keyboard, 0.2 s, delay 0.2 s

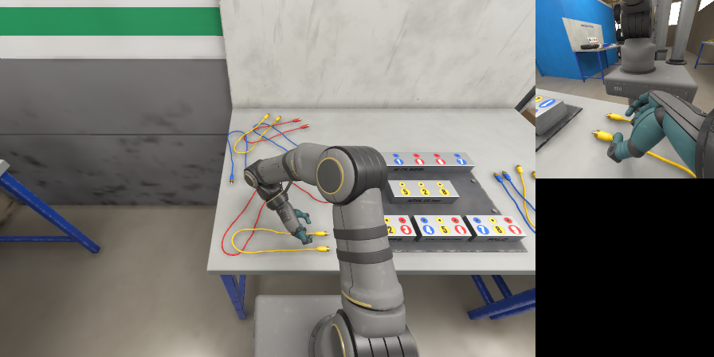R 122 612 323, 74 67 -1, -1 0 -100, 21, tips 13 15 90, 14 61 91, 6 36 63. Base. Head 0 50. Camera 651, 0 77 64, 100 0 0

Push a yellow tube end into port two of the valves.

> x6 thumb 0 1 -1 index 1 -2 -1 middle 0 0 -1
